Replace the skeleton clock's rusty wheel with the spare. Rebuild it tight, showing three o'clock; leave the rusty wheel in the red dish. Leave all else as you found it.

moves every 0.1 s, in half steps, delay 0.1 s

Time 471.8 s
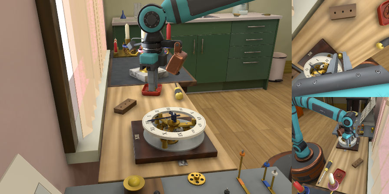C523 R507576437500600500534500594016

R547498383500472500500
R543498395498476501500
R537500411498480500500
R531502427498482500500
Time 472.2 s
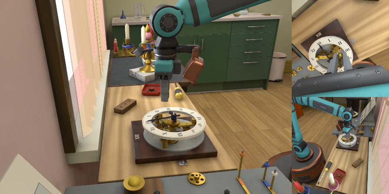C523 R515576416500600500518500598016

R520506450
R512508470500492498500
R507508487
hold
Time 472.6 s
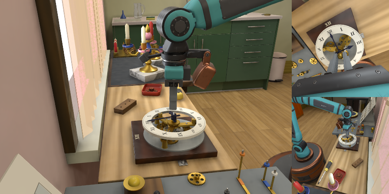C523 R519578408500600500510500599016

hold
hold
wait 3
R502498504
hold
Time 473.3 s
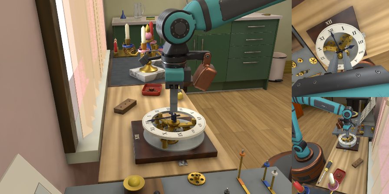C523 R519578407500600500510500600016

hold
hold
R502502502
R502508502
R502514500
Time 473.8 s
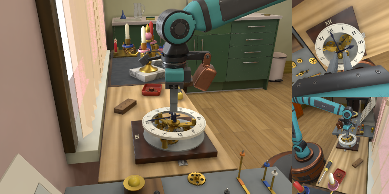C523 R519579408500600500510500600016

R502514500
R502508500498500502500
R502502502
hold
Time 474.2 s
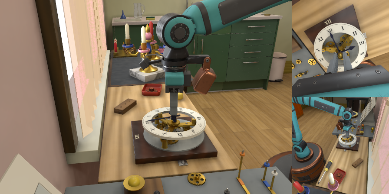C523 R519581408500600500510500600016

R502500502500500500500
hold
R502500502500508500500
R502500502500546500500
R504500502500588500500
R504500501500620500500
